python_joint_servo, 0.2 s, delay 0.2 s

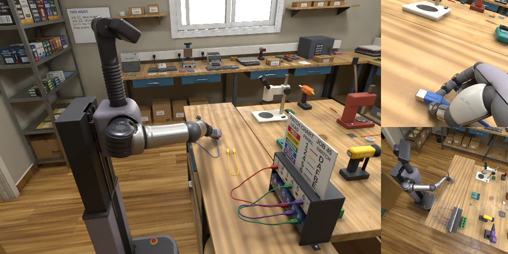R joints 81 -18 64 61 38 42 -49, 499 318 16, 3 57 -82, 100 -5 0, 2, tips 13 29 103, 14 50 104, 5 37 53, -8 35 48. Torso joints 835. Base. Camera 251 -867 737, 8 88 -47, 99 -11 -4
arm.servo_j([1.406, -0.317, 1.118, 1.060, 0.665, 0.726, -0.862])
arm.gripper.move(0.002)
arm.move_thumb(0.013, 0.029, 0.103)
arm.move_index(0.014, 0.050, 0.104)
arm.move_middle(0.005, 0.037, 0.053)
arm.move_ring(-0.008, 0.035, 0.048)
torso.move(0.835)
base.move(0.000, 0.000, 0.000)

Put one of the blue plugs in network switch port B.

arm.servo_j([1.533, -0.068, 1.133, 1.441, 0.602, 0.889, -0.691])
arm.gripper.move(0.000)
arm.move_thumb(0.014, 0.034, 0.102)
arm.move_index(0.014, 0.043, 0.103)
arm.move_ring(-0.009, 0.036, 0.047)
